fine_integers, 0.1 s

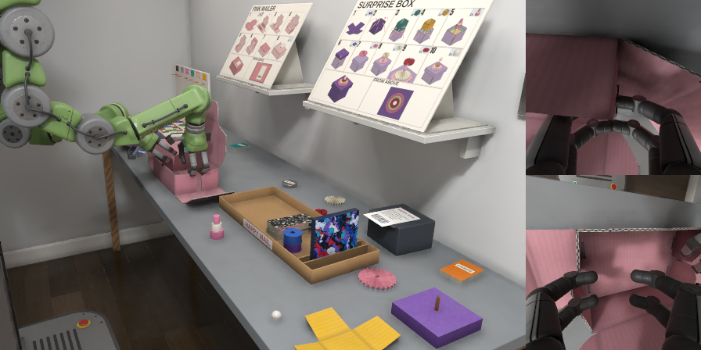R 509 -101 68, 3 32 -95, 2 95 32, 40, tips 18 -27 130, 18 29 131, -18 29 130, -18 -29 131. L 508 87 54, 74 -8 -67, 4 100 -7, 0, tips 19 8 130, 18 -6 130, -18 -5 129, -18 5 130. Base. Camera -4 -1423 533, 48 81 -33, 86 -51 1
50898,-10144,6838,320,30698,5072,4027,1844,-2677,12973,1842,2949,13050,-1842,2913,13042,-1842,-2855,13073,50815,8708,5392,148,23043,-1017,0,1877,780,12991,1842,-624,13001,-1842,-484,12932,-1842,509,12955,0,0,0

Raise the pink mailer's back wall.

50630,-9889,5155,212,30752,5349,5445,1844,-4177,13373,1842,2985,13117,-1842,2898,13033,-1842,-2892,13185,50715,8821,4686,144,23110,-997,39,1877,580,12891,1842,-224,12901,-1842,-184,12832,-1842,209,12855,-4,-10,-3
